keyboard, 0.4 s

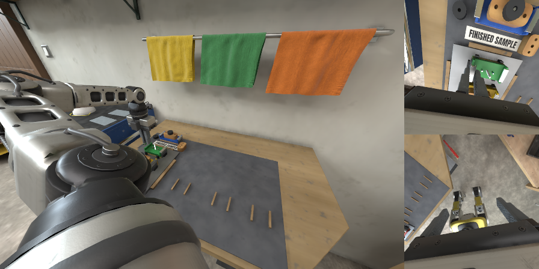R 255 149 -38, 0 100 0, 56 0 -83, 110. L -256 356 510, 0 100 0, 93 0 -37, 11. Base. Head 56 32. Camera 431, 0 54 84, 100 0 0

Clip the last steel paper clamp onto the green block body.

L> f3 x11
